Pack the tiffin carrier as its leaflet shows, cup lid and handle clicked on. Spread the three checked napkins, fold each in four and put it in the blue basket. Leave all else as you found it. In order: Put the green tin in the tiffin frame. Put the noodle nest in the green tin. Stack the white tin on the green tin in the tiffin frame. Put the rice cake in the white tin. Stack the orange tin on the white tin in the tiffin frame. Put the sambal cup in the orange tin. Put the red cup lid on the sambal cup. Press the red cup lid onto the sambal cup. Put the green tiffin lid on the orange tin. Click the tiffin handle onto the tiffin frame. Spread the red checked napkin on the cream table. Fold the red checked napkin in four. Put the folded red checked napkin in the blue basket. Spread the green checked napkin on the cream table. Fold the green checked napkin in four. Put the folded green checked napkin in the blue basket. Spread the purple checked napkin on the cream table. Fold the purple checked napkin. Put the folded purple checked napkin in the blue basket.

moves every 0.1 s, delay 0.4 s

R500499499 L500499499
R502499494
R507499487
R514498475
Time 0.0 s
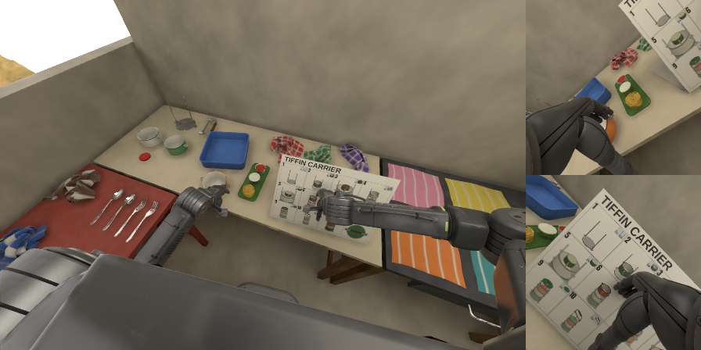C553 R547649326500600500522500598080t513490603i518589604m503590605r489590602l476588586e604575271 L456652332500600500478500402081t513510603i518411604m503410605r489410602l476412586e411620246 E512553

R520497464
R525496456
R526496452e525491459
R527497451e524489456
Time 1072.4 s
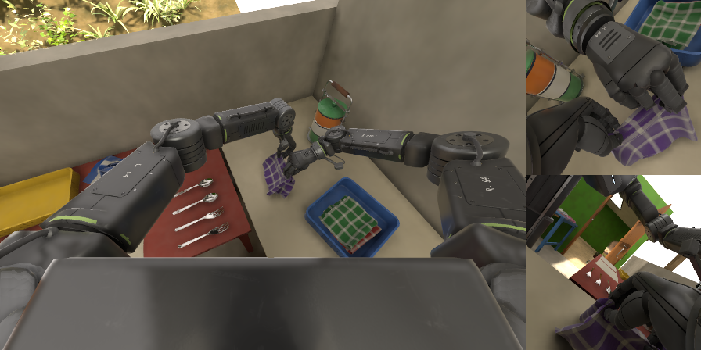C560 R519641333459590484416456470000t513535603i519548605m505548604r492536547l482535543e590570299 L512641354460590485415457469000t514465603i519452604m505453604r491464547l482465543e451574312 E500560

R515504504502500495500 L514504504502500495500
R516504505502500495500 L515504504502500495500
R516504505502500494500 L515504504502500495500
R516505504502500494500 L515505504502500494500
R514507503503500493500 L513507504503500493500
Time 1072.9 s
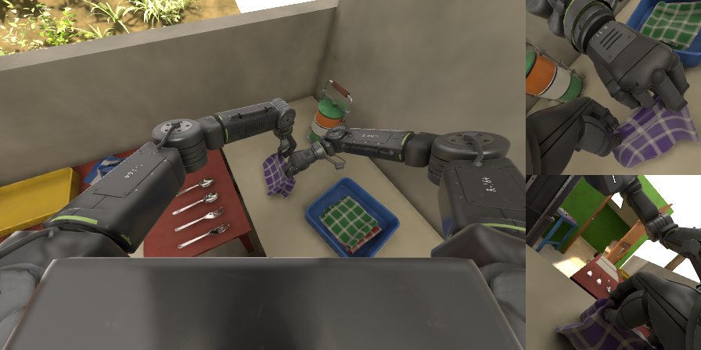C560 R521641333460591485415458469000t513535603i519548605m505548604r492536547l482535543e591570299 L514641355462591486414459469000t514465603i519452604m505453604r491464547l482465543e453575311 E500560

R512509503503500492500 L512509503504500491500
R511511503504500491500 L510511502504500491500
R510512502504499490500 L509512502504500491500
R510512502504500490500 L509512502504500491500
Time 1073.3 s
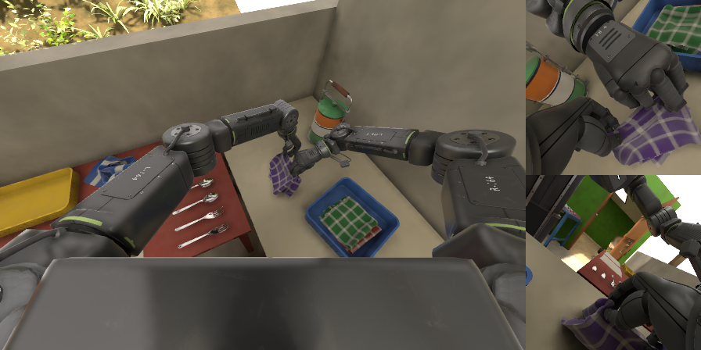C560 R528644335467594488412465468000t513535603i519548605m505548604r492536547l482535543e592568298 L520644357469594488411466468000t514465603i519452604m505453604r491464547l482465543e458576309 E500560

R510512502504500491500 L510512502504500490500
R509512502503500491500 L509512501504500491500
R507513501503500492500 L507513500503500491500
R506513501503500492500 L505513500503500492500
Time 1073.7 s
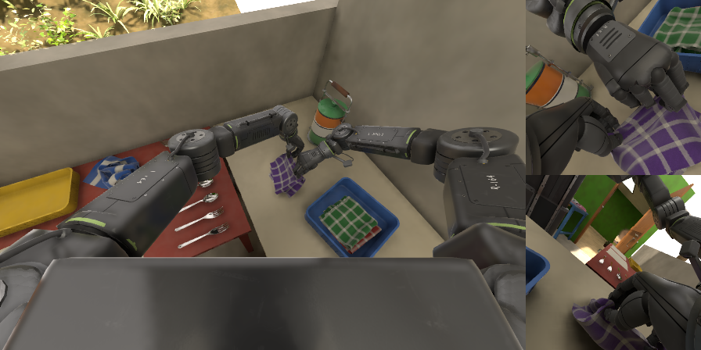C560 R532648337477597492409476467000t513535603i519548605m505548604r492536547l482535543e591567299 L524648358478597492408477467000t514465603i519452604m505453604r491464547l482465543e458580308 E500560

R505514501503500492500 L504514500503500492500
R505514500503500492500 L505514500503500492500
R505514500503500492500 L505514500503500492500
R505515500503500493500 L505516500503500493500
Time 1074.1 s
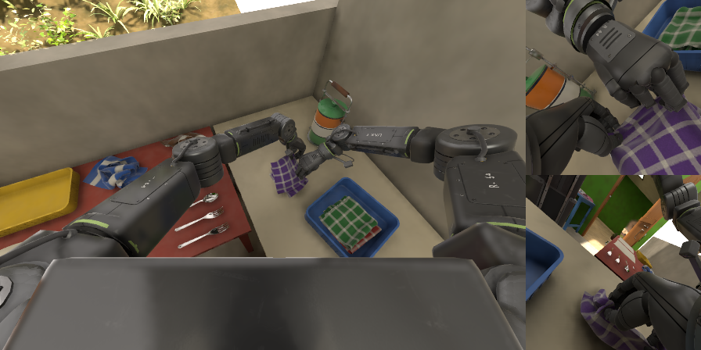C560 R535652338485599494407484466000t513535603i519548605m505548604r492536547l482535543e590567300 L527652359487599495407486467000t514465603i519452604m505453604r491464547l482465543e459584306 E500560

R505516500503500494500 L505516500503499494500
R504512499 L503512499
R502506499501500498500 L501506498
hold
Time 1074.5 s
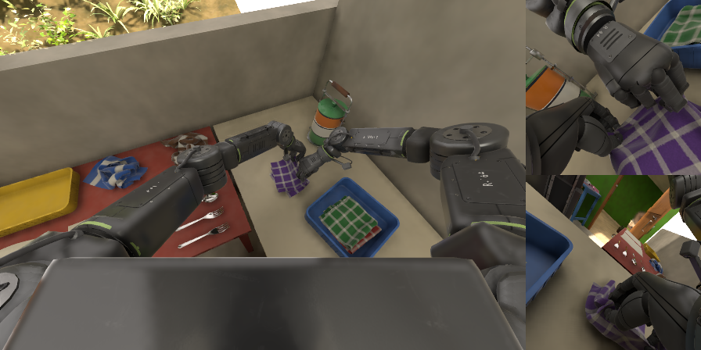C560 R537657338494600498406494466000t513535603i519548605m505548604r492536547l482535543e589567301 L530657360496600498406496466000t514465603i519452604m505453604r491464547l482465543e462587303 E500560

R499500499
hold
hold
hold
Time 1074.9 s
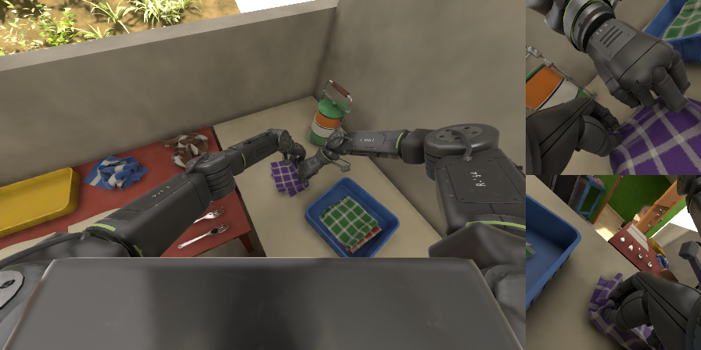C560 R539661339498600500406498466000t513535603i519548605m505547604r492536547l482535543e588569301 L531661360501600500406500466000t514465603i519452604m505453604r491464547l482465543e465588301 E500560

hold
R497492498 L496491497
R494485497499500501500 L493484496500501501500e478494511
R492479496499500502500 L490478495499501502500e473492513
R491478496499500503500 L489477495499501503500
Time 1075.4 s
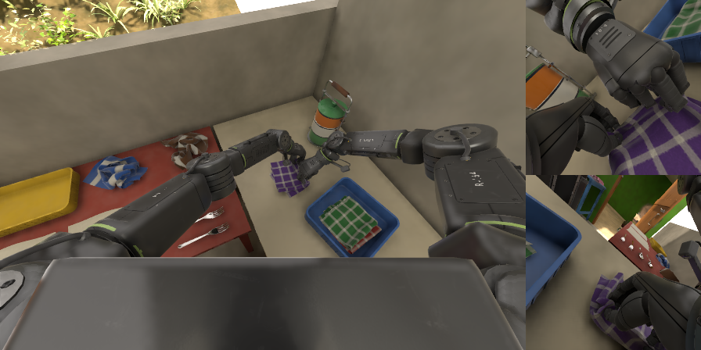C560 R539661339499600500406499466000t513535603i519548605m505547604r492536547l482535543e587569301 L531661360500600500406500466000t514465603i519452604m505453604r491464547l482465543e465588301 E500560

R491478496 L490477494499500503500
R492477496499500502500 L491476494499500503500
R492476495499500502500 L491475494
R492474495499501502500 L492474495499501502500
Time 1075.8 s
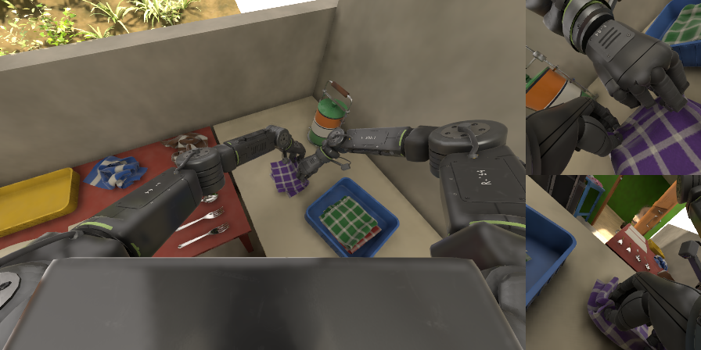C560 R537656338497600499406497466000t513535603i519548605m505547604r492536547l482535543e589565301 L529656360499600500406499466000t514465603i519452604m505453604r491464547l482465543e457587305 E500560

R491474495499501502500e504483500 L492473495499502501500
R491473495499502502500 L492473495499502501500
R491473495 L493473495499502501500
R491473494499502501500 L492473495499502502500
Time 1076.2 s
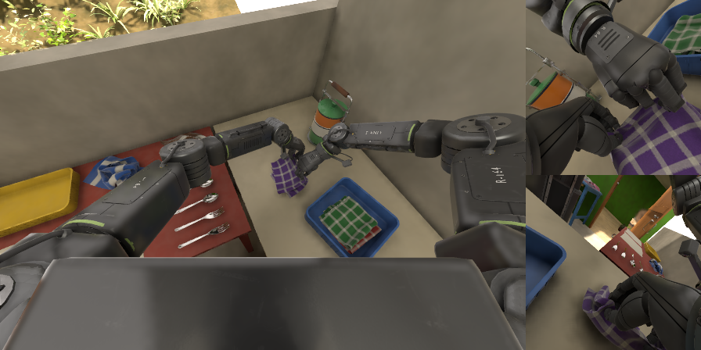C560 R534647337494600498406494466000t513535603i519548605m505547604r492536547l482535543e592561300 L526647358495600499406495467000t514465603i519452604m505453604r491464547l482465543e450583308 E500560

R492473494500502501500 L493473495e490485507
R492474494500502502500 L493473495499502501500
R492474495500506501500 L496474495500506501500
R492475495499509501500 L500474496500510500500
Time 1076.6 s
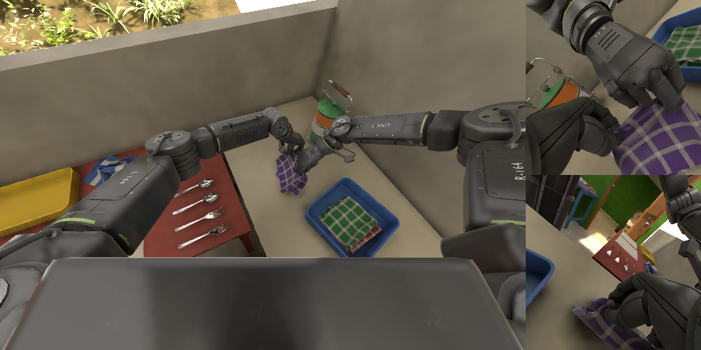C560 R532639336493600497406492468000t513535603i519548605m505547604r492536547l482535543e594554300 L524639357494600498405494469000t514465603i519452604m505453604r491464547l482465543e445579310 E500560

R493475495499512500500 L503475497500513500500
R494475494499514500500 L505475497500514500500
R494475494500514500500e510484490 L505475497500514500500
R493477495500514500500e511489489 L504476496500514500500
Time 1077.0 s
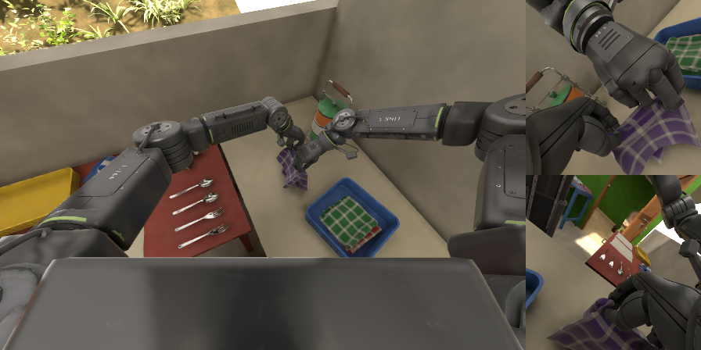C560 R529631334491600498404491474000t513535603i519548605m505547604r492536547l482535543e596549298 L523631356493600498404492474000t514465603i519452604m505453604r491464547l482465543e442575312 E500560

R494483495500514500500 L505482496500514500500
R496490496500513501500 L506490496500513500500
R497495496500513501500e508500492 L508495496500513500500
R498497497500513500500e507502493 L508497496500513500500
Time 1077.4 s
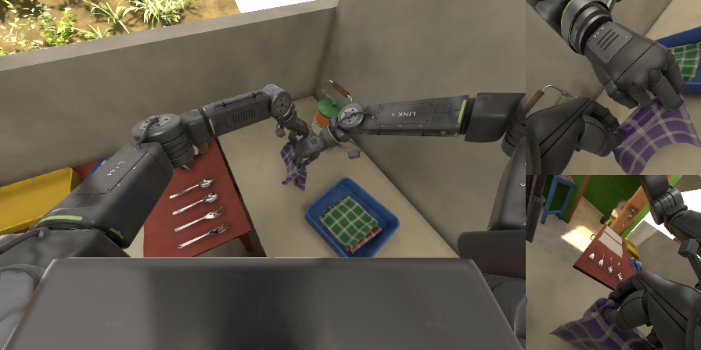C560 R527623333491600499401491489000t513535603i519548605m505548604r492536547l482535543e600543294 L525622355492600500401492490000t514465603i519452604m505453604r491464547l482465543e444571313 E500560

R498497496500514500500e507502493 L509497495500514500500e520493500
R498497496500513500500e505499494 L508497495500514500500e520490500
R497497496500513500500e505498495 L508497495500513500500e521487501
R497497496500513500500e503497496 L507498495500512500500e521490500
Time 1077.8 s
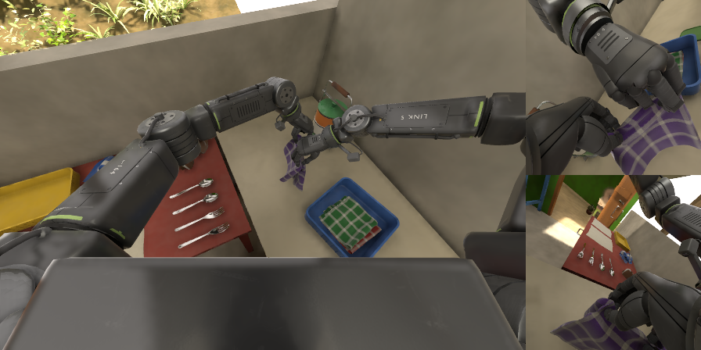C560 R526620332490600500401490505000t513535603i519548605m505548604r492536547l482535543e603542292 L527620354492600501400492506000t514465603i519452604m505453604r491464547l482465543e449570313 E500560

L505498497500509500500e516493498
Le510496498
hold
hold
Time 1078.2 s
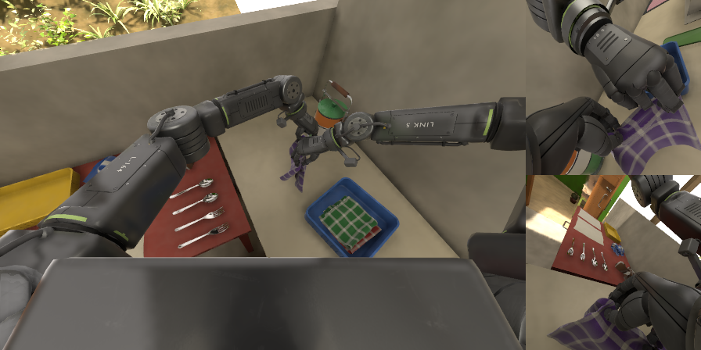C560 R526620331491600501403491520000t513535603i519548605m505548604r492536547l482535543e604541290 L530619353492600502403492521000t514465603i519452604m505453604r491464547l482465543e454567313 E500560

hold
hold
hold
L498499498
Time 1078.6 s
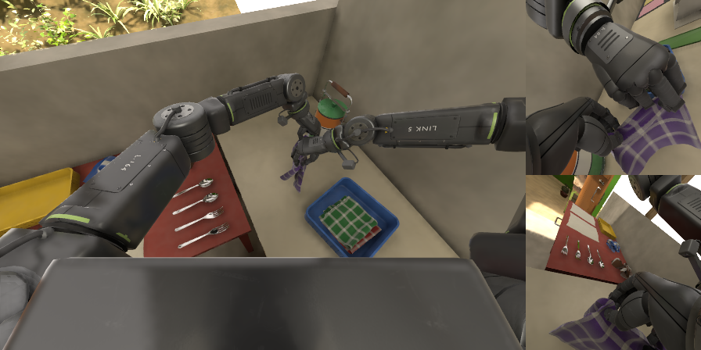C560 R526619331491600502403490524000t513535603i519548605m505548604r492536547l482535543e604541289 L531619353492600502404492526000t514465603i519452604m505453604r491464547l482465543e457566313 E500560

hold
hold
hold
hold
hold
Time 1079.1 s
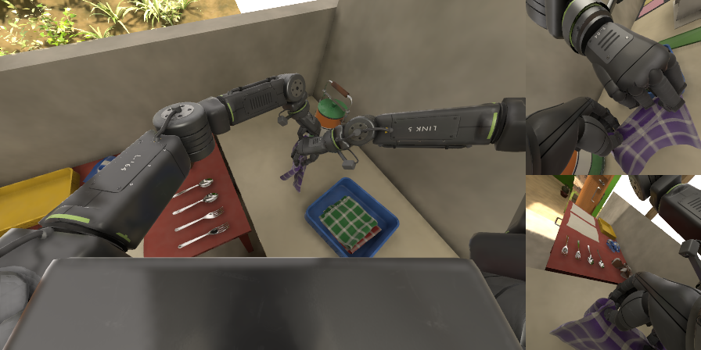C560 R526619331491600502403490524000t513535603i519548605m505548604r492536547l482535543e604541289 L531619353492600502404492526000t514465603i519452604m505453604r491464547l482465543e456566313 E500560

L498499499
R497499499 L496499499 B500500498
R496499499 L495499499500499500500 B500500497
R494500499 L493499499 B501500495
R492500500500499500500 L491499500500498500500 B501499494
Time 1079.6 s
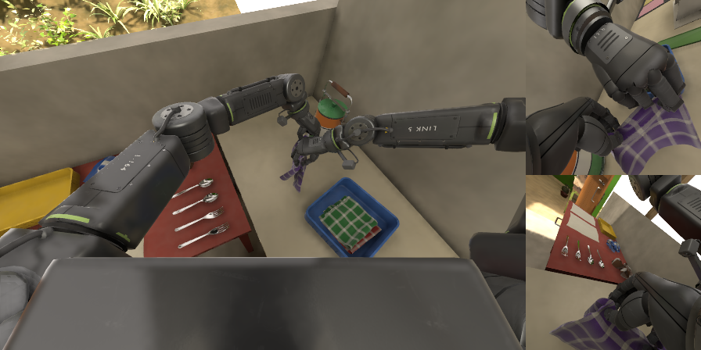C560 R526619331491600502403490524000t513535603i519548605m505548604r492536547l482535543e604541289 L531619353492600502404492526000t514465603i519452604m505453604r491464547l482465543e456566313 E500560

R491500500500498500500 L489499500500498500500 B501499492
R490499500 L488499500500498500500 B501499491
R489499500501497500500 L487499500500497500500 B501500489
R486499500501497500500 L484499500500497500500 B501499488
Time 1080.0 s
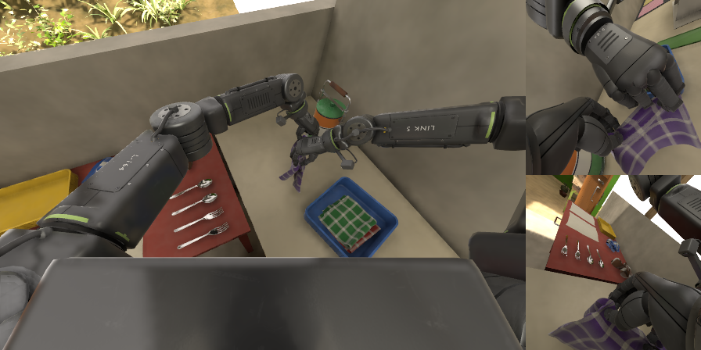C560 R524620331491600502403491524000t513535603i519548605m505548604r492536547l482535543e604540290 L529619353492600502403492525000t514465603i519452604m505453604r491464547l482465543e454566314 E500560

R484499500500497500500 L482499500500497499500 B501499487
R484499500500497500500 L481499501500496500500 B501499486
R483499500500496500500 L480499501500496500500 B501499484
R481499500500495500500 L478499500500496500500 B502499483
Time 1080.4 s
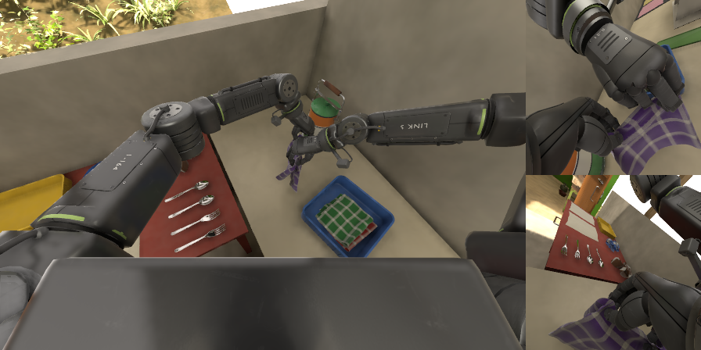C560 R521620332491600502403490521000t513535603i519548605m505548604r492536547l482535543e601541293 L525619354492600501403492522000t514465603i519452604m505453604r491464547l482465543e449566314 E500560

R480499499500495500500 L476499500500496500500 B502499482
R479500499500495500500 L475499500500495500500e476498500 B502499481
R478499499501495500500 L474499500500495500500e475497499 B502498480
R477499499501495500500 L473499499500495500500 B502498479
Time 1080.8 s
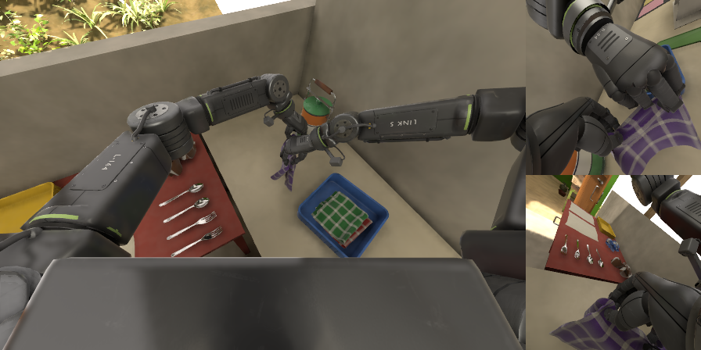C560 R516619332490600501402490516000t513535603i519548605m505548604r492536547l482535543e598541296 L519619354492600501402492517000t514465603i519452604m505453604r491464547l482465543e442566314 E500560

R477499499500495500500 L472499499500494500500 B502498478
R475499498500495500500 L471499499500494500500 B502499477
R474499498500494500500 L470499498500494500500 B502499477
R474499497500494500500 L469499498500494500500 B502498477
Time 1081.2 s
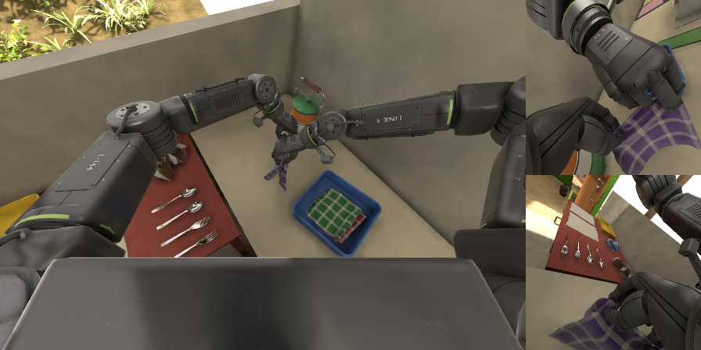C560 R509619332491600501401491510000t513535603i519548605m505548604r492536547l482535543e593541300 L511619355492600501401492512000t514465603i519452604m505453604r491464547l482465543e434566314 E500560

R473500496500494500500 L468500497500494500500 B502498476
R474500496500494500500 L469500496499494500500 B502498475
R474500496501494500500 L469499496499494500500e473498491 B502499475
R473499496501494500500 L468499495500494500500e472496490 B503498475
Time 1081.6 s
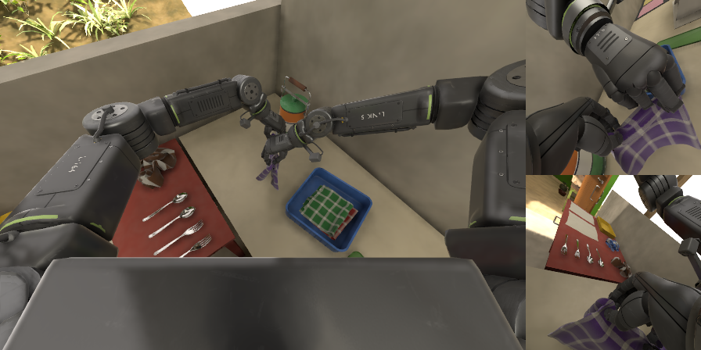C560 R500619332491600500400491503000t513535603i519548605m505548604r492536547l482535543e586542305 L500619355492600501400492504000t514465603i519452604m505453604r491464547l482465543e423566312 E500560

R473499495501494500500 L467499495500494500500e472496489 B503498475
R473499494500493500500 L468500494500494500500e473497488 B502498475
R474499494500493501500 L469500494500493500500 B502499475
R474499492500494501500 L469499492500493500500 B502498475
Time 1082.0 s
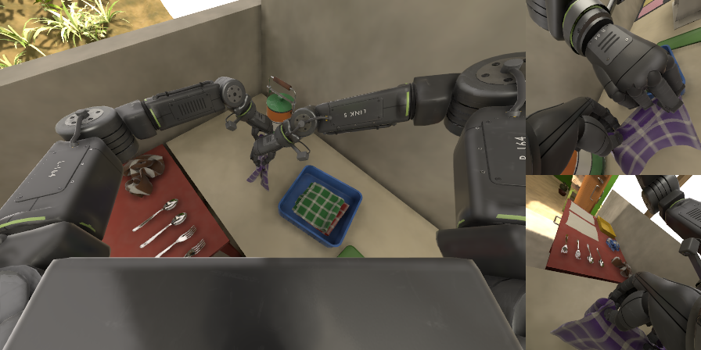C560 R492619331491600500400491497000t513535603i519548605m505548604r492536547l482535543e579543309 L491619354492600500400492498000t514465603i519452604m505453604r491464547l482465543e414565309 E500560

R474499493500494500500 L469499492500494500500 B502498475
R475500492500494500500 L470499492499494500500 B502498476
R476499492500494500500 L471499492499494500500 B503499476
R476499492500494500500 L472500491500494500500 B503499477
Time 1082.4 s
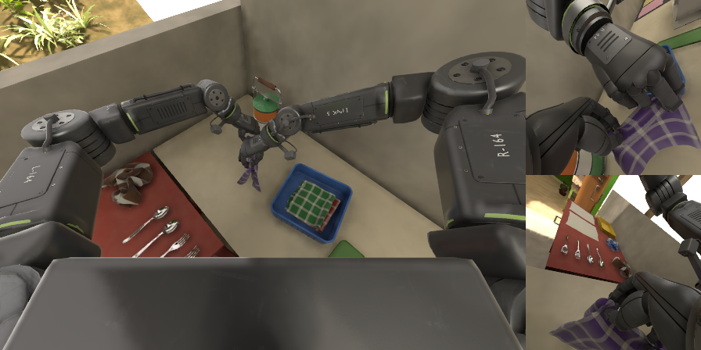C560 R483619330491600499401491489000t513535603i519548605m505548604r492536547l482535543e572545312 L480619352493600500401493490000t514465603i519452604m505453604r491464547l482465543e404564305 E500560

R477499492500494500500 L473500491500494501500 B502498477
R478499492500494501500 L474500491500495501500 B502498478
R480499491500495501500 L475499490500495500500 B502499479
R481500491500495501500 L477499490500495500500 B502499480
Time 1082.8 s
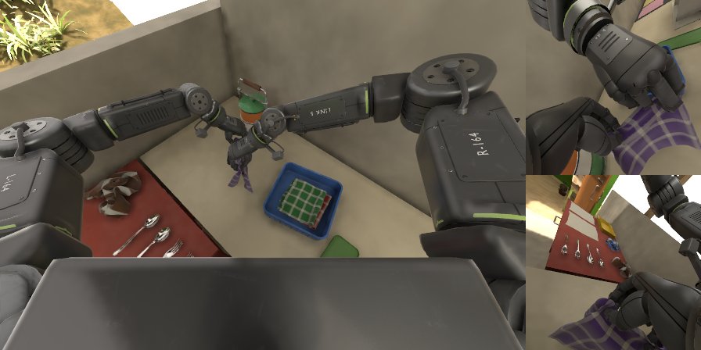C560 R475620328491600498402491482000t513535603i519548605m505548604r492536547l482535543e565547314 L470619350493600499402493483000t514465603i519452604m505453604r491464547l482465543e396564299 E500560

R480500491501495500500 L477499491500495500500e484495485 B501498480
R481499492501495500500 L479499491500495500500 B502498481
R484499492501496500500 L480499491500495500500 B502499483
R485499492500496500500 L482499491499496500500 B502499484
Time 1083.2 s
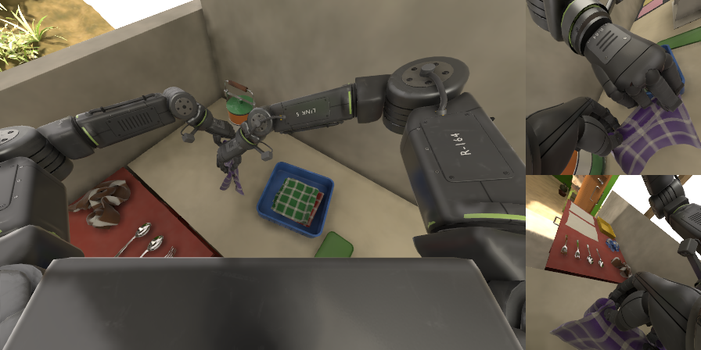C560 R467620325491600497403490476000t513535603i519548605m505548604r492536547l482535543e558548315 L461619347493600498403493477000t514465603i519452604m505453604r491464547l482465543e389563293 E500560

R486500493500496500500 L482499492499496500500 B501499485
R487499492 L485499492500497500500 B501499487
R489499493500497501500 L487499492500497501500 B501499488
R490499493500497501500 L488499493500497501500 B501499489
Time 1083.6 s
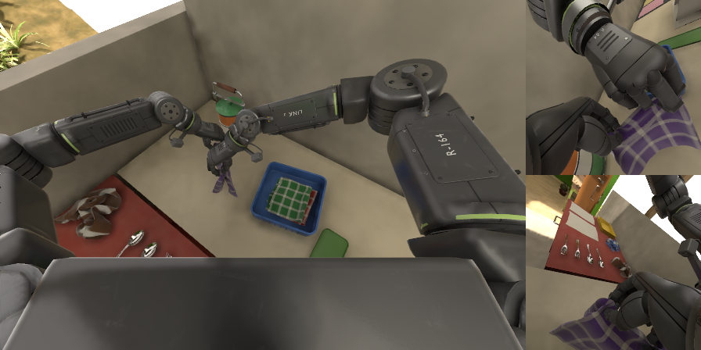C560 R461620323491600497405491471000t513535603i519548605m505548604r492536547l482535543e553549316 L454620344493600498404493471000t514465603i519452604m505453604r491464547l482465543e384562288 E500560

R492499494 L490499494 B501500490
R493499495500498500500 L491499495500498500500 B501500492
R494499496 L493500495500498500500 B501500494
R496499496500498500500 L494500495 B500499495
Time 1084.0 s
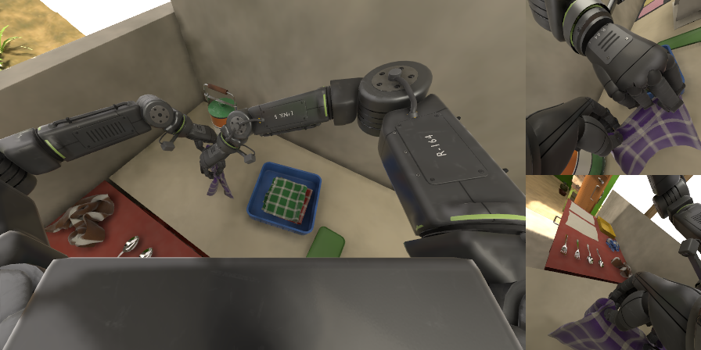C560 R457620321491600497406491467000t513535603i519548605m505548604r492536547l482535543e549551316 L450619342493600497406492468000t514465603i519452604m505453604r491464547l482465543e381561284 E500560

R498499497 L497499496 B500500496
R499499497 L499499497
hold
hold
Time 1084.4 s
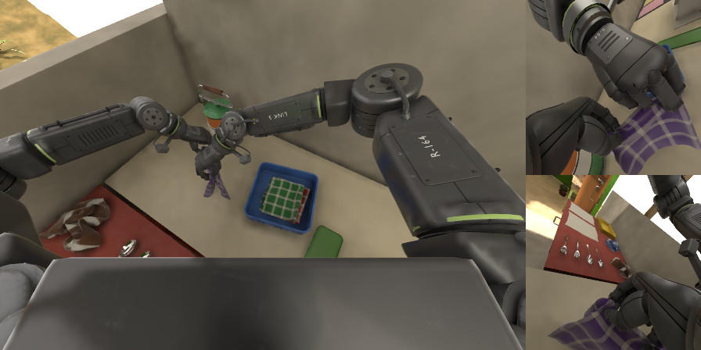C560 R455620320491600496407491465000t513535603i519548605m505548604r492536547l482535543e547551316 L447620341493600497406492466000t514465603i519452604m505453604r491464547l482465543e379561281 E500560

hold
hold
hold
hold
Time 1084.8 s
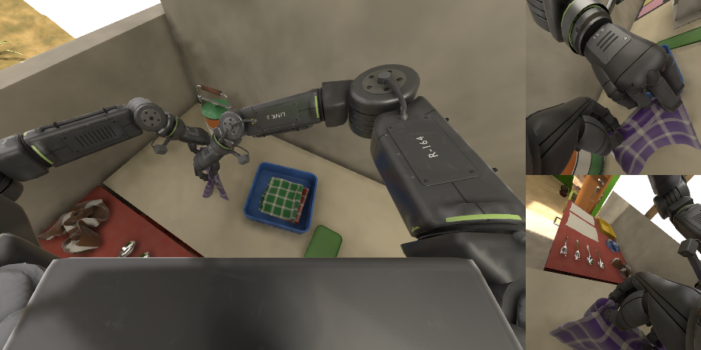C560 R454620320491600496407490464000t513535603i519548605m505548604r492536547l482535543e546551316 L446620340493600497406492466000t514465603i519452604m505453604r491464547l482465543e379561281 E500560

hold
hold
hold
hold
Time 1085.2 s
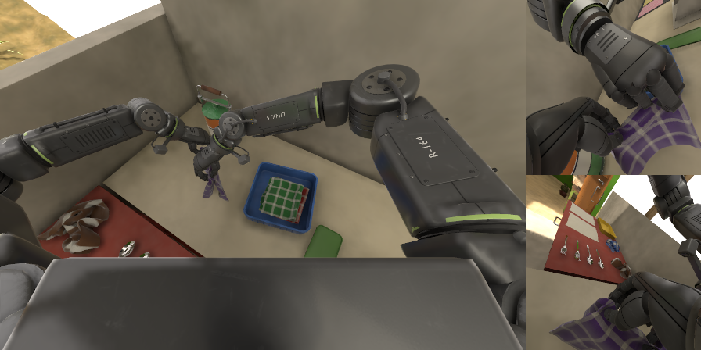C560 R454620320491600496407490464000t513535603i519548605m505548604r492536547l482535543e546551316 L446620340493600497406492466000t514465603i519452604m505453604r491464547l482465543e379561281 E500560

hold
hold
hold
hold
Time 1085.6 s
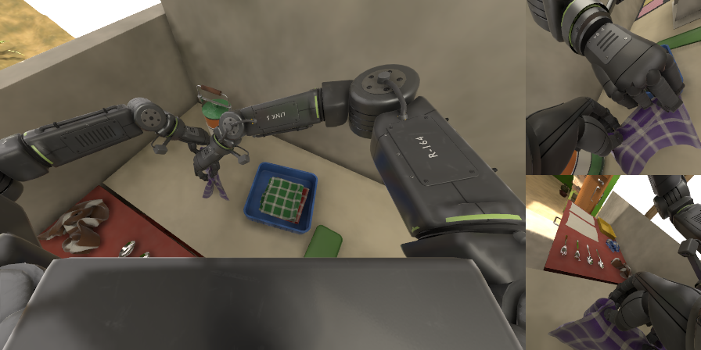C560 R454620320491600496407490464000t513535603i519548605m505548604r492536547l482535543e546551316 L446620340493600497406492466000t514465603i519452604m505453604r491464547l482465543e379561281 E500560

hold
R501499499500501500500 L502499499
R503501499500504501500 L507501500500504501500
R506502499500508503500 L512502501500508502500
R508504499499512504500 L516503502500512503500
R508504499499513504500 L518504502499513504500
R508504499499514504500 L519504502499513504500
R508504498500513503500 L518504501499513504500
R508504498500513503500 L518504501500513504500
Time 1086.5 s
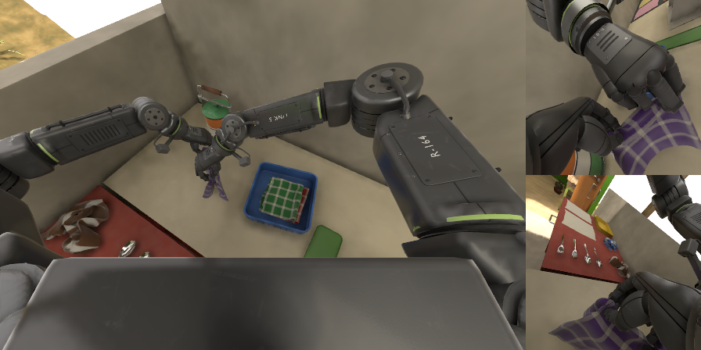C560 R455620320489599497405488471000t513535603i519548605m505548604r492536547l482535543e548550316 L449620341491600498404491472000t514465603i519452604m505453604r491464547l482465543e381562284 E500560

R507504498500513504500 L518504501500513504500
R507505498500513505500 L518505501500512505500
R508506498500512505500 L517506500501512505500
R509507498500511505500 L517506498501511506500
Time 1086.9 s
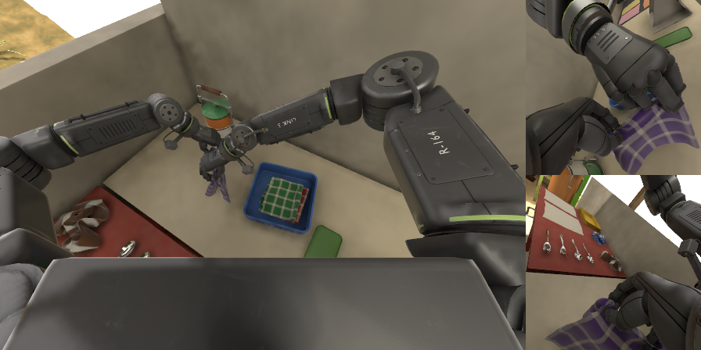C560 R457622320484599498402484487000t513535603i519548605m505548604r492536547l482535543e550545316 L454622342486599498402486487000t514465603i519452604m505453604r491464547l482465543e386563290 E500560

R509507498501511506500e492489498 L517507497501511506500
R509507498501511506500e496495499 L517507497501511506500
R509507499501512506500e500501500 L517507498501511506500
R509507499501511506500e503506501 L518506498501511506500
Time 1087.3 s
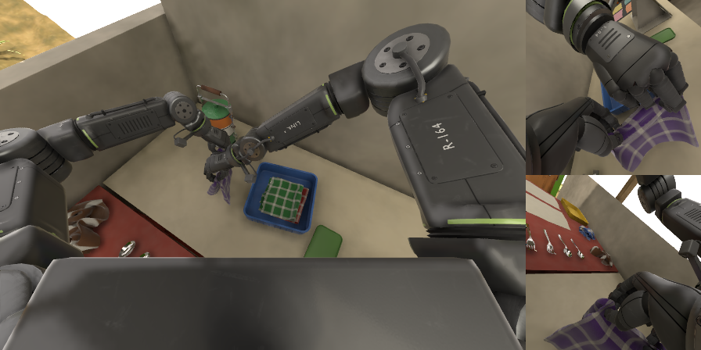C560 R459624319478597501403478502000t513535603i519548605m505548604r492536547l482535543e546537315 L460624342479598501402479503000t514465603i519452604m505453604r491464547l482465543e392564295 E500560

R508508499501511506500e507511502 L518507497501511506500
R508508498501511506500e512517503 L517507497501511506500
R509507498501511505500e517520503 L517507497501511506500
R513506496500508504500e523519502 L518506496
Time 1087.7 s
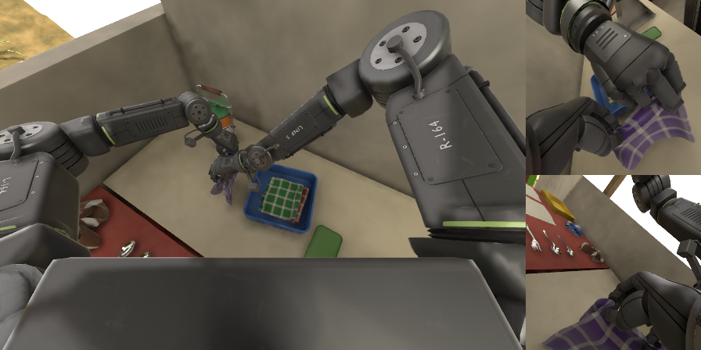C560 R461626320472596505405471513000t513535603i519548605m505548604r492536547l482535543e545536315 L464627342474596505405473514000t514465603i519452604m505453604r491464547l482465543e398565300 E500560

R516505495500504503500e526521500 L520505495500504503500
R519505494e531520499 L521504494500501502500e516502509
R520504493501500502500e534521497 L521504493500501502500
R521503493e534520496 L520503493501500502500
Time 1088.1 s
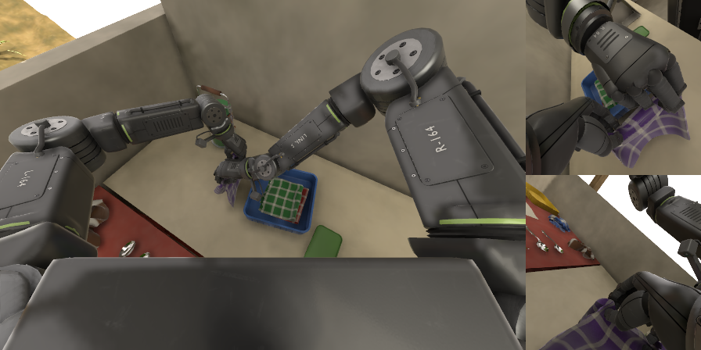C560 R464630319467594509409466524000t513535603i519548605m505548604r492536547l482535543e550542316 L470630341468594509409467525000t514465603i519452604m505453604r491464547l482465543e404566304 E500560

R521504493501500502500e533519494 L520504493
R520504493e534521492 L520503494501500501500
R520504494e530516492 L521504494
R521504494500500501500e528514491 L521503493500500501500
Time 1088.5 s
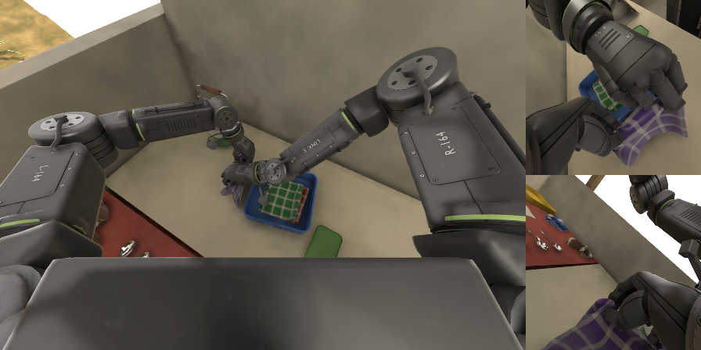C560 R470631318465593510410464525000t513535603i519548605m505548604r492536547l482535543e560547315 L476631340466594509410465526000t514465603i519452604m505453604r491464547l482465543e409566307 E500560

R521503493e524507492 L521503493
R521502493e524506491 L521502493
R521502493e525506490 L522502493
R521501493e527508488 L522501493
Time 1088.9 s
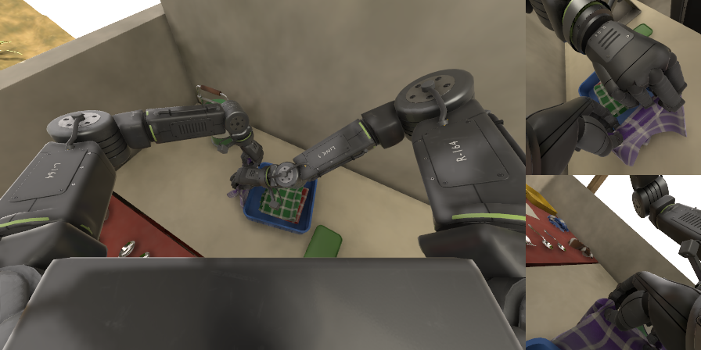C560 R477632316464593510411462525000t513535603i519548605m505548604r492536547l482535543e570553312 L483632338465593510410464525000t514465603i519452604m505453604r491464547l482465543e414567309 E500560

R522502493e527508487 L522501493
R522502493 L521501493
R520502493 L520501493
R514501494 L514501495
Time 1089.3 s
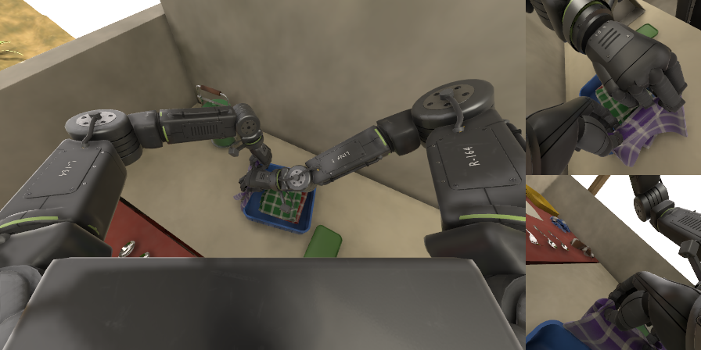C560 R484633314463592510411462525000t513535603i519548605m505548604r492536547l482535543e579555309 L490633336465593510411463525000t514465603i519452604m505453604r491464547l482465543e420568311 E500560

hold
hold
hold
hold
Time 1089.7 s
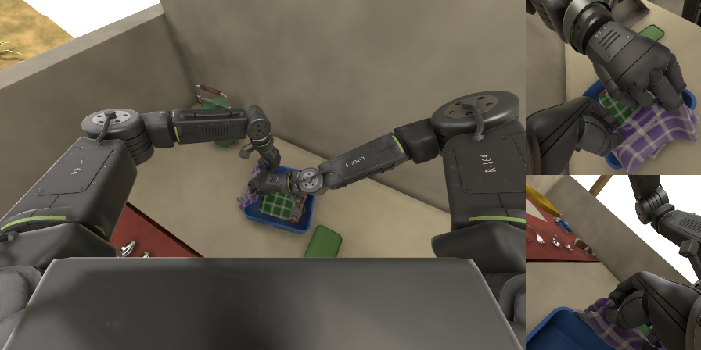C560 R491634312463592511411462525000t513535603i519548605m505548604r492536547l482535543e586556305 L497633334464593510411463525000t514465603i519452604m505453604r491464547l482465543e424568312 E500560

R505503498 L505503497
R510506496 L510506496
R514509495 L514509494
R515510495 L515510495
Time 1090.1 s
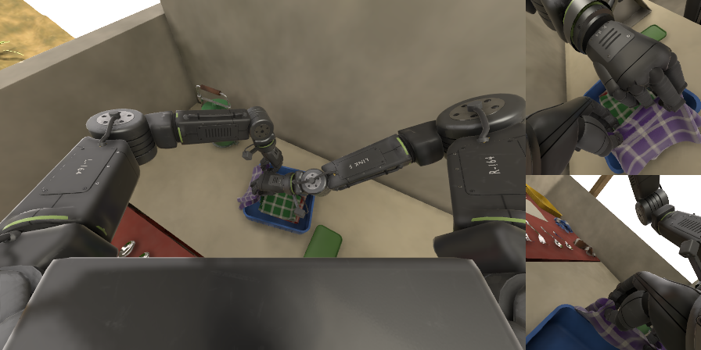C560 R491634312463592510411462525000t513535603i519548605m505548604r492536547l482535543e587556305 L497634334465593510411463525000t514465603i519452604m505453604r491464547l482465543e425568312 E500560

R516510495 L516510494
R515510495 L515510495
R514510495 L514510494501500499500
R513510495 L513510495
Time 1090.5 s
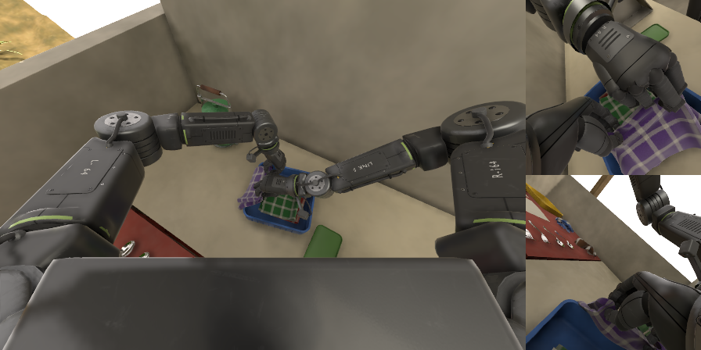C560 R495636311463592510411462525000t513535603i519548605m505548604r492536547l482535543e591559302 L501636333465593510411463526000t514465603i519452604m505453604r491464547l482465543e429570312 E500560

R512510495 L513510495
R512511495 L512510496
R512510495 L512510495
R512510496 L511510496
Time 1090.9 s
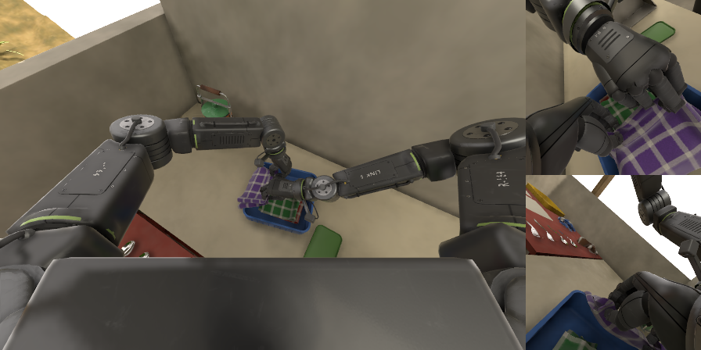C560 R500640310463592510411462525000t513535603i519548605m505548604r492536547l482535543e596563297 L506640331465593510410464525000t514465603i519452604m505453604r491464547l482465543e433573312 E500560

R508507496 L508507497
L504503498
hold
hold
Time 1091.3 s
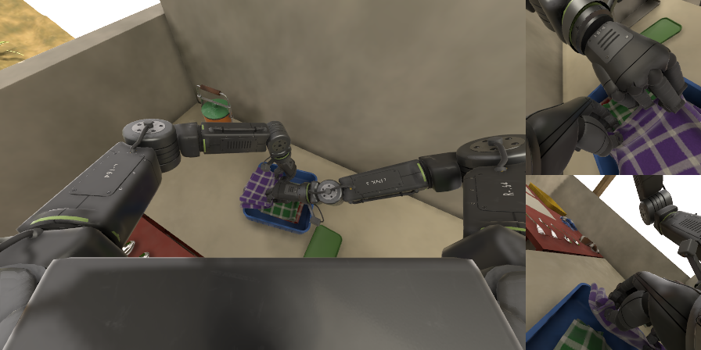C560 R504643308463592510411462525000t513535603i519548605m505548604r492536547l482535543e600567292 L510643330465593510410464525000t514465603i519452604m505453604r491464547l482465543e437575312 E500560

hold
R499499499
hold
L499498499500500501500
